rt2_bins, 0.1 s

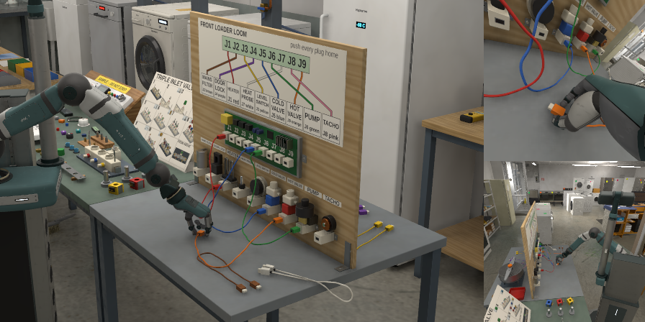R 170 642 15, -17 9 -98, 44 90 0, 12, tips 15 27 124, 15 66 126, 6 44 74. Base. Camera 2286 464 995, -93 14 -33, 15 99 -1

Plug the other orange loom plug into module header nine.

0 128 128 128 128 128 128 237 128 128 128 128 127 128 128 128 128 128 128 128
